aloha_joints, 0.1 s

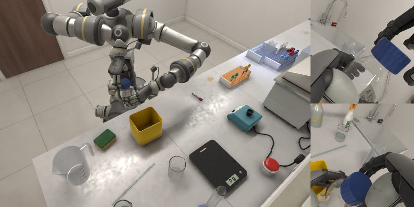R joints 124 0 -92 91 -105 86 -70, 541 171 283, 4 21 -98, 97 -23 -1, 65, tips 13 1 104, 20 78 105, 6 78 105, -8 34 55, -18 33 49. L joints 57 76 -53 115 138 -23 17, 543 177 217, -6 -96 -29, -100 7 -2, 57, tips 14 -5 104, 18 -75 105, 3 -75 105, -10 -77 102, -24 -80 90. Torso joints 248. Camera 1164 399 857, -67 -9 -74, -16 99 2
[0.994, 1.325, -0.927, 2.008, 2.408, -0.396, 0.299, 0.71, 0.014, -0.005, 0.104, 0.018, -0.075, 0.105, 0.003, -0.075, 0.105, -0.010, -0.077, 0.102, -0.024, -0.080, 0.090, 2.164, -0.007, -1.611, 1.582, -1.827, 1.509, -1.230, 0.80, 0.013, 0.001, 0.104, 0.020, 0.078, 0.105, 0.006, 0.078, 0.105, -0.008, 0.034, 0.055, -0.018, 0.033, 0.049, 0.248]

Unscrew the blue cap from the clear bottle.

[1.069, 1.377, -1.055, 2.102, 2.229, -0.185, 0.490, 0.52, 0.017, -0.050, 0.091, 0.017, -0.047, 0.101, 0.003, -0.061, 0.103, -0.009, -0.070, 0.102, -0.025, -0.079, 0.091, 2.175, -0.129, -1.616, 1.395, -1.702, 1.718, -0.954, 0.79, 0.012, 0.001, 0.104, 0.020, 0.077, 0.105, 0.006, 0.079, 0.105, -0.009, 0.034, 0.055, -0.018, 0.033, 0.050, 0.248]
